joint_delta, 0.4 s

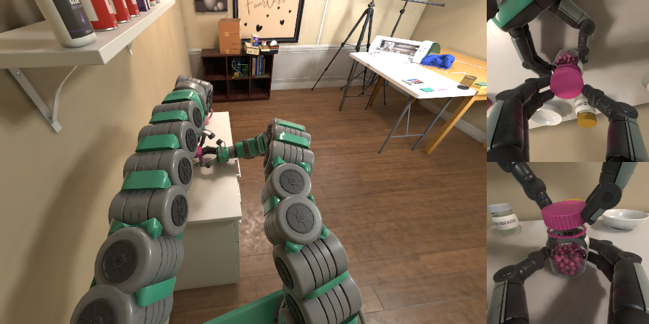R joints -5 23 18 16 64 28 -47, 764 -75 32, 24 95 -17, 97 -25 -1, 52, tips 0 -34 145, 12 34 146, -12 35 146. L joints -44 21 11 6 -24 29 -20, 766 -65 100, 20 18 -96, -72 70 -1, 42, tips 0 29 145, 12 -32 147, -12 -28 147. Camera 28 -28 677, 68 -25 -68, -34 -94 0

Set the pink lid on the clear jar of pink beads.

R500500500500500500500486t500535486i500471492m500471492 L500501501503500496503485t500489497i500511498m500506499
